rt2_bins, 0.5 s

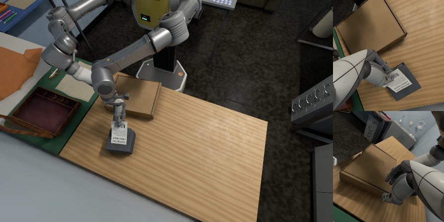R 690 -69 142, 0 0 -100, -4 100 0, 36, tips 14 25 134, 25 77 135, 6 76 135, -11 77 131. L 828 111 135, 70 17 -70, 68 16 72, 0, tips 18 -44 134, 25 -56 136, 6 -57 136, -11 -52 131. Base. Camera 996 400 812, -40 -13 -90, -34 94 1

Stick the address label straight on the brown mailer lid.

0 128 128 128 128 128 128 167 128 128 128 128 128 128 128 128 128 128 128 128 117 125 155 131 113 128 255 128 128 128 128 128 128 128 128 128 128 128 128 128 128 128
